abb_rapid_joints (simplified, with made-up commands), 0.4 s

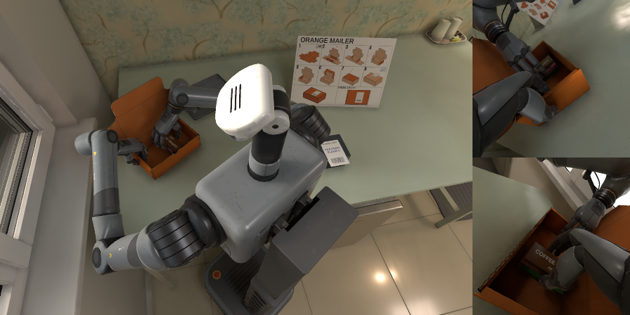R joints 44 36 -43 100 81 -74 -39, 529 -10 1048, -1 0 -100, -6 100 0, 55, tips 17 12 124, 27 81 125, 6 85 125, -16 82 121. L joints 28 35 -21 102 75 -89 -50, 535 136 1041, 0 0 -100, 1 100 0, 4, tips 17 -37 123, 24 -58 124, 6 -57 124, -13 -57 119. Torso joints 811. Base. Camera -128 257 1938, 39 -38 -84, -68 -73 2
T_ROB_R: MoveAbsJ [43.5,36.1,-43.3,100.4,80.5,-74.1,-38.6], v10, fine, tool0;
T_ROB_R: g_MoveTo 55.0;
T_ROB_R: Set_thumb [16.8,11.7,123.5];
T_ROB_R: Set_index [26.7,81.1,124.7];
T_ROB_R: Set_middle [5.6,85.3,125.2];
T_ROB_R: Set_ring [-15.7,82.1,121.2];
T_ROB_L: MoveAbsJ [27.5,35.3,-20.6,102.5,75.4,-89.0,-50.3], v10, fine, tool0;
T_ROB_L: g_MoveTo 3.5;
T_ROB_L: Set_thumb [17.4,-37.5,122.6];
T_ROB_L: Set_index [24.5,-57.7,123.7];
T_ROB_L: Set_middle [5.6,-57.3,123.9];
T_ROB_L: Set_ring [-13.5,-56.8,119.2];
Set_torso [811.1];
Set_base [0.0,0.0,0.0];

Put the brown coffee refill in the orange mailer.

T_ROB_R: MoveAbsJ [45.2,37.6,-41.1,103.4,82.4,-76.9,-35.7], v100, fine, tool0;
T_ROB_R: g_MoveTo 50.9;
T_ROB_R: Set_thumb [16.8,14.5,123.5];
T_ROB_R: Set_index [26.7,78.2,124.7];
T_ROB_R: Set_middle [5.6,81.6,124.6];
T_ROB_R: Set_ring [-15.7,79.0,121.2];
T_ROB_L: MoveAbsJ [27.5,35.4,-20.6,102.7,75.4,-89.1,-50.2], v10, fine, tool0;
T_ROB_L: g_MoveTo 0.0;
T_ROB_L: Set_thumb [21.3,-62.7,111.5];
T_ROB_L: Set_index [23.5,-38.6,114.6];
T_ROB_L: Set_middle [5.6,-49.7,120.8];
T_ROB_L: Set_ring [-13.7,-55.6,118.9];
Set_base [0.2,0.0,0.0];
